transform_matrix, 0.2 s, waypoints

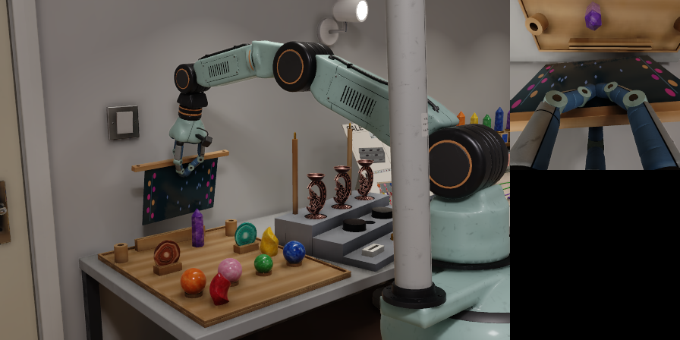R 733 112 202, 25 1 -97, 48 87 13, 0, tips 0 -5 146, 6 3 146, -8 6 146. Base. Camera -535 857 469, 78 -60 -18, -62 -79 -2
matrix: -0.843 0.477 0.249 0.733 0.494 0.869 0.007 0.112 -0.213 0.129 -0.968 0.202; gripper: 0.000; thumb: 0.000 -0.005 0.146; index: 0.006 0.003 0.146; middle: -0.008 0.006 0.146
base: 0.000 0.000 0.000

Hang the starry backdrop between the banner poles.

matrix: -0.856 0.465 0.225 0.727 0.479 0.878 0.010 0.062 -0.193 0.117 -0.974 0.216; gripper: 0.011; thumb: 0.000 0.011 0.135; index: -0.014 -0.008 0.130; middle: 0.011 -0.007 0.132
